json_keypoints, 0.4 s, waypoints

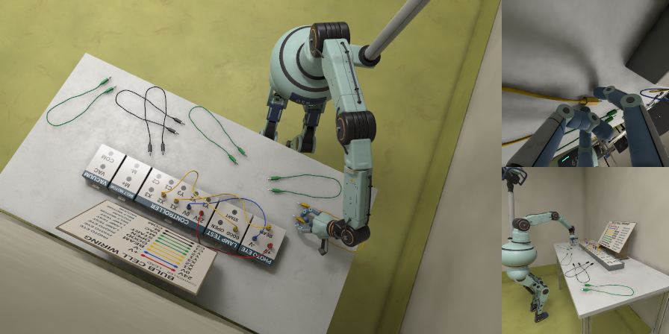R 564 11 9, -24 -51 -83, -35 -75 56, 34, tips 0 28 102, 20 11 147, -20 12 147. Base. Camera 871 -331 1531, -31 8 -95, -9 99 11
{"arm": {"points": [593.1, 71.8, 108.1, 573.2, 31.3, -6.3, 554.3, -8.9, 23.8], "thumb": [0.0, 28.2, 102.2], "index": [19.9, 11.4, 146.7], "middle": [-20.2, 11.5, 146.9]}, "base": [0.0, 0.0, 0.000]}

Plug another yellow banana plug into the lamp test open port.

{"arm": {"points": [593.2, 71.7, 108.1, 570.4, 25.2, -1.8, 557.2, -2.9, 19.2], "thumb": [0.0, 28.2, 102.1], "index": [6.5, 3.2, 139.8], "middle": [-8.6, 5.4, 146.3]}, "base": [0.0, -0.1, 0.000]}
